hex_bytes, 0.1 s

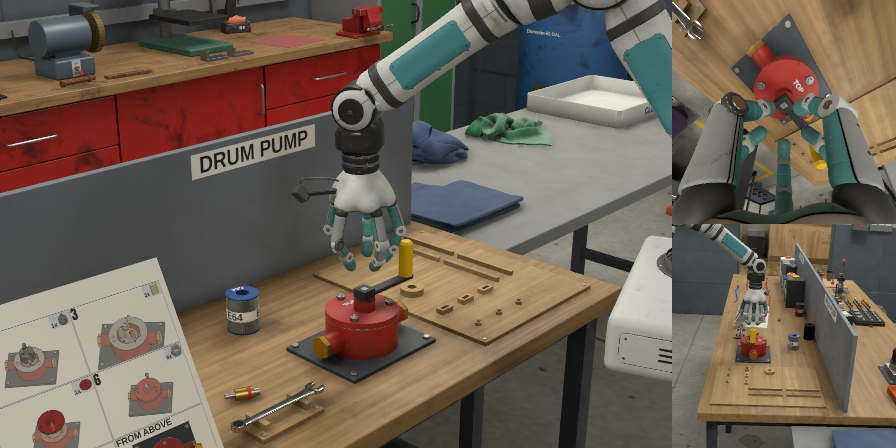R 42 606 1469, 4 100 2, 71 -4 71, 46, tips 0 -31 147, 30 -9 146, 18 25 146, -18 25 146, -30 -9 146. Base. Camera 1613, 0 35 94, 100 1 0

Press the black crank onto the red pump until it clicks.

800800800800800800B53800800800800800800800800800800800800800800800800800800
